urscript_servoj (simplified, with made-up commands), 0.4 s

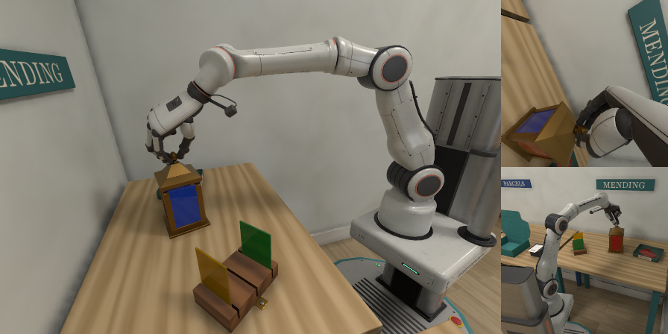R joints 26 20 72 -17 50 -48, 708 -351 243, 1 -46 -89, 100 1 1, 15, tips 21 48 176, 34 84 178, 9 84 178, -15 61 80, -31 59 72. Torso joints 347. Camera 804 326 473, -42 -81 -40, -88 48 -5
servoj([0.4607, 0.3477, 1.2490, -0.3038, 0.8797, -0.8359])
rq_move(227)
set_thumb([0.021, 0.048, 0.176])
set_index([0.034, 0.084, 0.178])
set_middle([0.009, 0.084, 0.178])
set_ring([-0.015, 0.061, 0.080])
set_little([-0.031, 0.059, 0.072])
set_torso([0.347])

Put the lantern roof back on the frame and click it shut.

servoj([0.4572, 0.3490, 1.2592, -0.3142, 0.8687, -0.8137])
rq_move(254)
set_thumb([0.022, 0.068, 0.170])
set_index([0.032, 0.075, 0.175])
set_middle([0.008, 0.074, 0.174])
set_ring([-0.015, 0.062, 0.079])
set_little([-0.030, 0.059, 0.072])
